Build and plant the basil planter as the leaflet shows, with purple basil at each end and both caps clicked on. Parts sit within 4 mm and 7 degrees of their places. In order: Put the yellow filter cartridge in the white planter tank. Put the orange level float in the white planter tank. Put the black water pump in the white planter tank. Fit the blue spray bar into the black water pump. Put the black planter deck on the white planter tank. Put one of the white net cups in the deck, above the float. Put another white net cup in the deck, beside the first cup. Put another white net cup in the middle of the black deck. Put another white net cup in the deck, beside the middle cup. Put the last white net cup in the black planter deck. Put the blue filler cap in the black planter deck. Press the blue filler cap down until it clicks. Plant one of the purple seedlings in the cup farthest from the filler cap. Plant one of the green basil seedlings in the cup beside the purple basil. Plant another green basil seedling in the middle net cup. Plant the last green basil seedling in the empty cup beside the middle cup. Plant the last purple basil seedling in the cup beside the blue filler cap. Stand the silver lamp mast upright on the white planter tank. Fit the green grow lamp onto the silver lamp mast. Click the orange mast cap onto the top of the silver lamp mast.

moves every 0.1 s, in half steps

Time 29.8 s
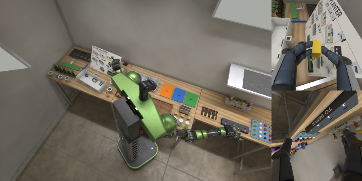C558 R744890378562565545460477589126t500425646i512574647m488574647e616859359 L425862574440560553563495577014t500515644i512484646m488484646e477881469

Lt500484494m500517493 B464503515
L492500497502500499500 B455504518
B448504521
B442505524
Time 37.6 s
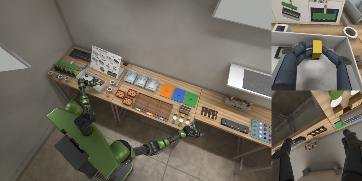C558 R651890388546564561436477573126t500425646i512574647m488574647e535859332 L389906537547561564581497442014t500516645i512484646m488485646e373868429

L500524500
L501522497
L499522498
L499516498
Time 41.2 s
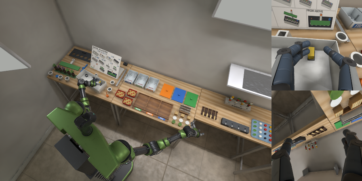C558 R651890388546564561436477573126t500425646i512574647m488574647e535859332 L392896532549554569582498443034t500526645i512475646m488475646e376873421

L564436384528496484500
L568452375528496481500i500499500
L571464371528496481500
L571474371529498483500
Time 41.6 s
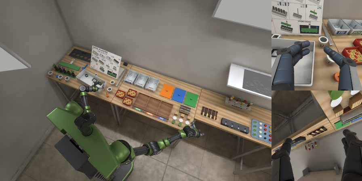C558 R651890388546564561436477573126t500425646i512574647m488574647e535859332 L402887514552539577583499445035t500527645i512474646m488475646e383882400

L567482378528498484500
L558488394524498485500
L544494419519500488500
L525496449
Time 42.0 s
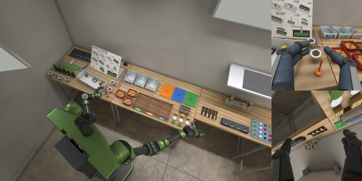C558 R652890387546564561436477573126t500425646i512574647m488574647e535859332 L412885497553524581584500446035t500527645i512474646m488475646e389886378

hold
L503500489
hold
hold
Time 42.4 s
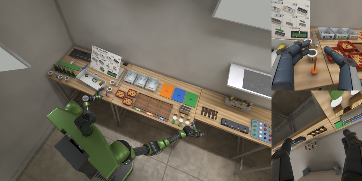C558 R651890388546564561436477573126t500425646i512574647m488574647e535859332 L414885493554521582584500445035t500527645i512474646m488475646e390886375

hold
L499518498500498500500
L500538500
L500558500
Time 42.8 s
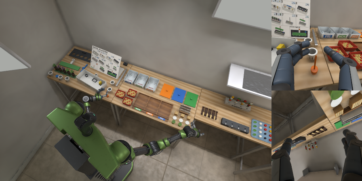C558 R652890388546564561436477573126t500425646i512574647m488574647e535859332 L414888493553521582584500446035t500527645i512474646m488475646e391885374

L500566500
L499562498
L499550498
L499532498
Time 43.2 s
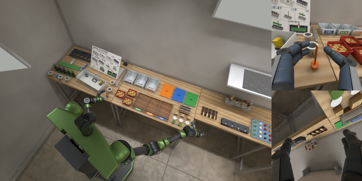C558 R651890388546564561436477573126t500425646i512574647m488574647e535859332 L414897493553521582584500446035t500527645i512474646m488475646e391885373

hold
L497506499
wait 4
L497498499502500499500
Lt500496500i500504500m500504500
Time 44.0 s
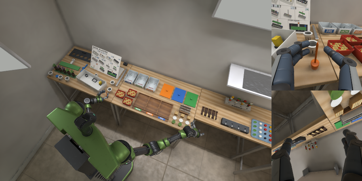C558 R651890388546564561436477573126t500425646i512574647m488574647e535859332 L414899493553521582584500446035t500527645i512474646m488475646e391885373

hold
Li500504500m500504500
Lt500496500i500504500m500504500
Li500504500m500504500
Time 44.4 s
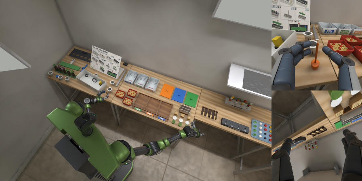C558 R651890388546564561436477573126t500425646i512574647m488574647e535859332 L414899493553520582584500446027t500522645i512478646m488479646e391885373

Lt500496500i500504500m500504500
Lt500496500i500504500m500504500
Li500504500m500504500
Lt500496500i500504500m500504500
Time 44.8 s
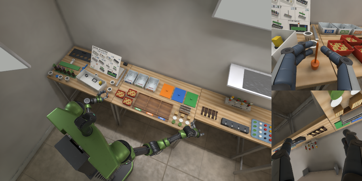C558 R651890388546564561436477573126t500425646i512574647m488574647e535859332 L414899493553520582584500446018t500518645i512483646m488483646e391885373

Lt500496500i500504500m500504500
Li500504500m500504500
Lt500496500i500504500m500504500
Li500504500m500504500
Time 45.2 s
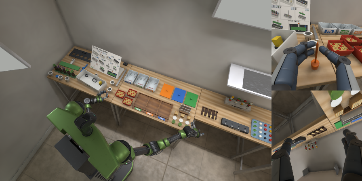C558 R651890388546564561436477573126t500425646i512574647m488574647e535859332 L414899493553520582584500446009t500514645i512487646m488488646e391885373

Lt500496500i500504500m500504500
Lt500496500i500504500m500504500
Li500505500m500505500
Lt500501500i500501500m500501500
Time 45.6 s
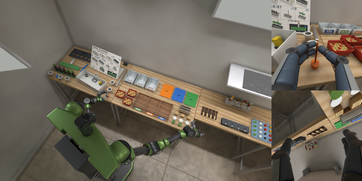C558 R651890388546564561436477573126t500425646i512574647m488574647e535859332 L414899493553520582584500446003t500511645i512491647m488491647e391885373

Lt500497499i500502499m500502499
hold
Lt500495499i500502499m500503499
Li500503499
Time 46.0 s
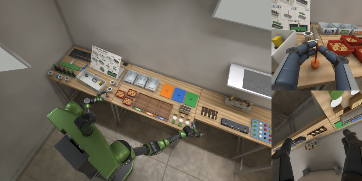C558 R651890388546564561436477573126t500425646i512574647m488574647e535859332 L414899493553520582584500446003t500511645i512491647m488491647e391885373

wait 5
L498500501
hold
hold
hold
L497484499500498500500
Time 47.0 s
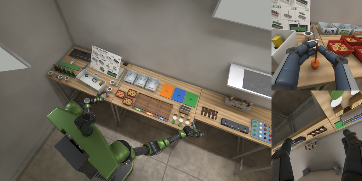C558 R652890388546564561436477573126t500425646i512574647m488574647e535859332 L414899494553520582584500446002t500510646i512491647m488491647e391885374

L497464499500496500500
L493434504500492500500
L486412512500484500500
L471396526500478500500
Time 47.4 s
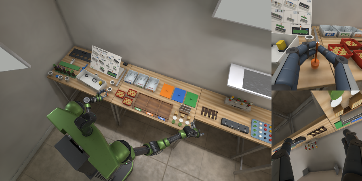C558 R651890388546564561436477573126t500425646i512574647m488574647e535859332 L413891494550521584586500449002t500510646i512491647m488491647e391885373

L456390541500474500500
L437396557500472500500
L423406569500472500500
L414422578500472500500
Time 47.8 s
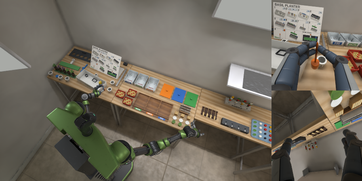C558 R652890387546564561436477573126t500425646i512574647m488574647e535859332 L405874503537521590592500462002t500510646i512491647m488491647e389886379

L406436584500472500500
L402450589500470500500
L401462592500470500500
L397470593502470499500
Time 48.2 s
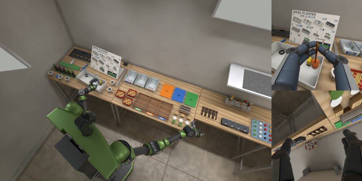C558 R651890388546564561436477573126t500425646i512574647m488574647e535859332 L390866517523522595597500477002t500510646i512491647m488491647e385884391

L397480593500470500500
L396490594500470500500
L397498596500470500500
L398508595500472500500
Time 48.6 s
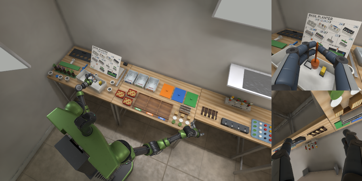C558 R651890388546564561436477573126t500425646i512574647m488574647e535859332 L373864532508521597600500492002t500510646i512491647m488491647e380881403

L398516595500472500500
L399528592500470500500
L403540591501470502500
L407554586500470500500
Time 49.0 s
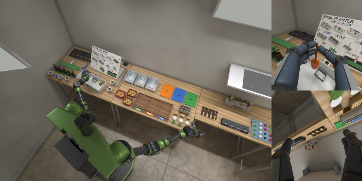C558 R651890388546564561436477573126t500425646i512574647m488574647e535859332 L357867548492521597600500508002t500510646i512491647m488491647e375876414

L413570581498470501500
L428586566498472501500
L443598552498474501500
L465594532500478500500
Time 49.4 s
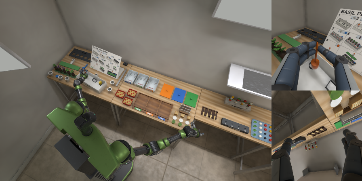C558 R651890388546564561436477573126t500425646i512574647m488574647e535859332 L345879560478522595597500523002t500510646i512491647m488491647e372872422

L482580514500484500500
L493552504
hold
hold
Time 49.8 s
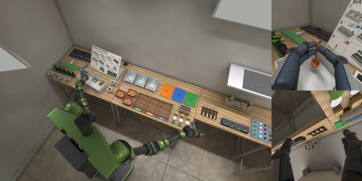C558 R651890388546564561436477573126t500425646i512574647m488574647e535859332 L342890562471522593596500529002t500510646i512491647m488491647e372871424

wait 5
L501496497
hold
hold
hold
L498500505
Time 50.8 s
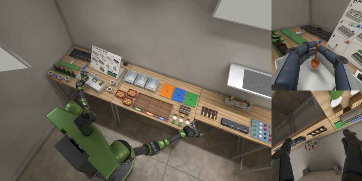C558 R651890388546564561436477573126t500425646i512574647m488574647e535859332 L342890562471522593596500529002t500510646i512491647m488491647e372871424

L497504515498500501500
L494506523
L494510528497500499500
L493512526497500499500
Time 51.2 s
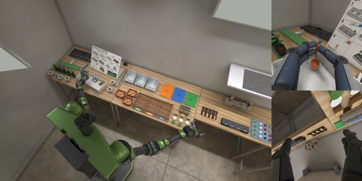C558 R651890388546564561436477573126t500425646i512574647m488574647e535859332 L342891565471522593596501529002t500510646i512491647m488491647e371868427

L495514521
L496516513497500499500
L498518505
L499520503
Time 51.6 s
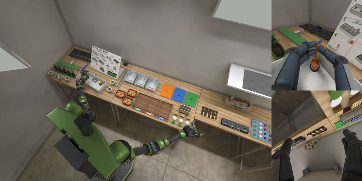C558 R651890388546564561436477573126t500425646i512574647m488574647e535859332 L341894568471524593596501529002t500510646i512491647m488491647e370866431

L499522498
L499518498
hold
hold
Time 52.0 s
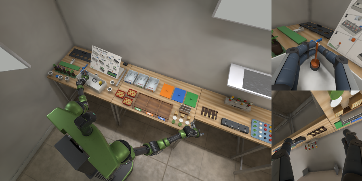C558 R651890388546564561436477573126t500425646i512574647m488574647e535859332 L341897568471524593596501529002t500510646i512491647m488491647e369865432

hold
L501498497
hold
Lt500497499i500502500m500503499
Lt500499500i500501500m500501500
Lt500501500i500499500m500499500
Lt500502500i500498500m500498500
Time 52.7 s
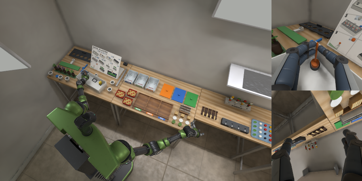C558 R651890388546564561436477573126t500425646i512574647m488574647e535859332 L341897568471524593596501529004t500511646i512490647m488490647e369865432

Lt500504500i500496500m500496500
Lt500505500i500495500m500495500
Lt500509500i500490500m500490500
Li500492499
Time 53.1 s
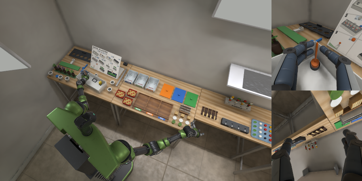C558 R651890388546564561436477573126t500425646i512574647m488574647e535859332 L341897568471524593596501529018t500518646i512483647m488483647e369865432

Lm500494499
hold
Li500499500
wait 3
R484496504497498499500 L499480498t500508499i500492500m500492500
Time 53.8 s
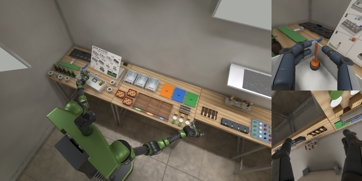C558 R651890388546564561436477573126t500425646i512574647m488574647e535859332 L341897568471524593596501529025t500522646i512479646m488479646e369865432

R463494512495498498500 L501464497t500517499i500484500m500484500
R434492525492496497500 L500448496501502506500t500522500i500478500m500478500
R410490535489494497500 L504444494503506514500t500517500
R392486544487492496500 L510452488504514525500
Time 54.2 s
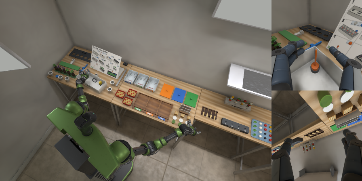C558 R641888392546567559434482572126t500425646i512574647m488574647e529863333 L341890568472522593596505528067t500543646i512459647m488459647e370866431

R382486547486490494500 L517464485505518536500
R381486548486490494500 L522476482505522540500i500498500
R386488545486490494500 L526482480506524542500
R403488539488492495500 L527486477507526544500
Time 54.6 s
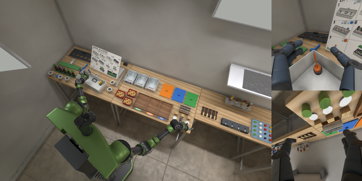C558 R623886400545570556429490570126t500425646i512574647m488574647e518870334 L345886566479515597595525517071t500545645i512457647m488457646e370868428

R425490530491494496500 L527488477507526544500
R453494518 L528490476507526544500
L529492478507526544500
L531492477507526544500
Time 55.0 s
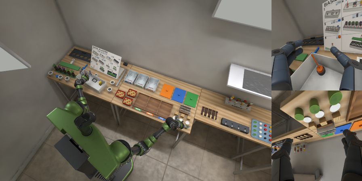C558 R615886403546571554428493569126t500425646i512574647m488574647e512873335 L350885563491507599588547505071t500545645i512457647m488456646e371869426

L531490477509526543500
L530492475509526543500
L528492476508526541500
L528494476506526542500
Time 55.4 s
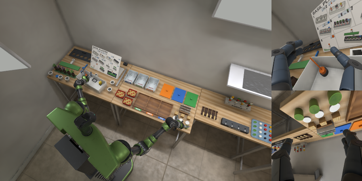C558 R615886403545571554428493569126t500425646i512574647m488574647e512873335 L355884559504502600575566496071t500545645i512456647m488456646e371871424

L529492478506526542500
L531492477507528544500
L531492477509528543500
L531492477508528541500
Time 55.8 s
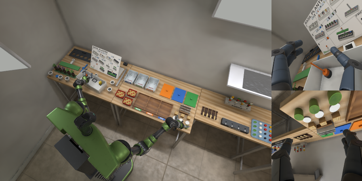C558 R615886403545571554428493569126t500425646i512574647m488574647e512873335 L360883556518501598556582489071t500545645i512456647m488456646e371871423

L531494477508528541500
L531494477506528542500
L531494477506528542500
L531492477506528542500
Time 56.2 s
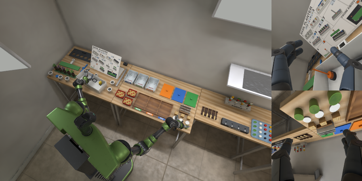C558 R615886403545571554428493569126t500425646i512574647m488574647e512873335 L365882553533503594534593485071t500545645i512456647m488456646e372872422

L531492477506528542500
L531492477506528542500
L533494476505528540500
L533494476505528540500
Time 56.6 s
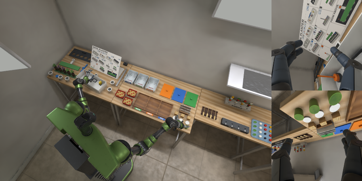C558 R615886403545571554428493569126t500425646i512574647m488574647e512873335 L370882549545509589510598485071t500545645i512456647m488456646e373872422

L533494476505530540500
L533492476503530541500
L533492476503530541500
L535492475503528541500
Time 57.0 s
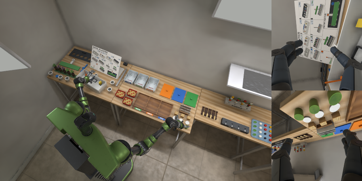C558 R615886403545571554428493569126t500425646i512574647m488574647e512873335 L376881546556519581485598487071t500545645i512456647m488456646e374872423

L535492475503528541500
L536492475501528542500
L537492476501530542500
L537492476501530542500
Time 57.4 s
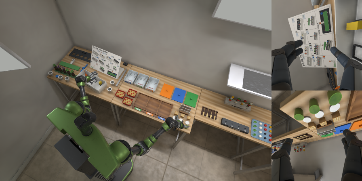C558 R615886403545571554428493569126t500425646i512574647m488574647e512873335 L382881542562532572462592492071t500545645i512456647m488456646e376872424

L537492476501530542500
L536492475500528543500
L539492475499528541500
L541492474497528542500
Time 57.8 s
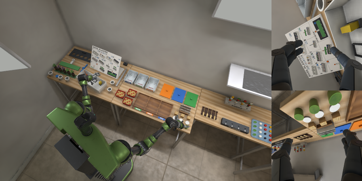C558 R615886403545571554428493569126t500425646i512574647m488574647e512873335 L388880538564547562441581500071t500545645i512456647m488456646e379872425

L541492474497528542500
L541492474497528542500
L543494474497528542500
L543492474495528543500
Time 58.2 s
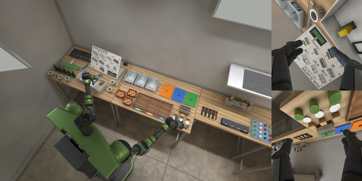C558 R615886403545571554428493569126t500425646i512574647m488574647e512873335 L394880534560562551425565509071t500545645i512456647m488456646e383871426

L544494473492526542500
L544492473492526542500
L548494471491526543500
L548494471491526543500
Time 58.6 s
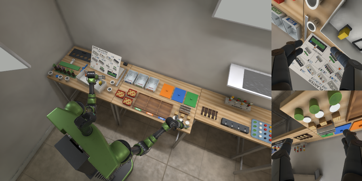C558 R615886403545571554428493569126t500425646i512574647m488574647e512873335 L401880530550577540413546519071t500545645i512456647m488456646e388870428

L550494470491524543500
L552494469489522544500
L553494468486522543500
L553494468486522543500
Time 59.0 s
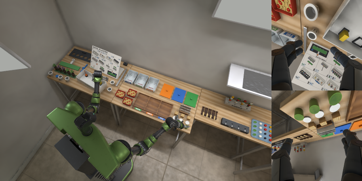C558 R615886403545571554428493569126t500425646i512574647m488574647e512873335 L409879525534589530408526528071t500545645i512456647m488456646e396869429

L555496467484520544500
L555496467484518542500
L555496467483516540500
L548494471484514535500
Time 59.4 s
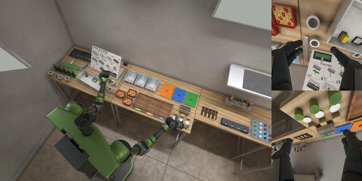C558 R615886403545571554428493569126t500425646i512574647m488574647e512873335 L417879520515597519407508536071t500545645i512456647m488456646e404867431

L537496476487510527500
L523496484493506517500
hold
hold
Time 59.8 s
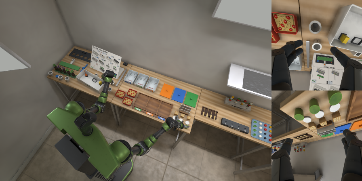C558 R615886403545571554428493569126t500425646i512574647m488574647e512873335 L421879518506599514408500539071t500545645i512456647m488456646e409866431

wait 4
R501500497 L499500498
hold
L499502498
R501498497
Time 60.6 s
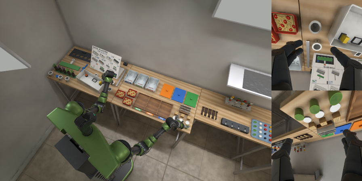C558 R615886403545571554428493569126t500425646i512574647m488574647e512873335 L421879518506599514408500539071t500545645i512456647m488456646e409866431

hold
L499498498
hold
hold
B501500500
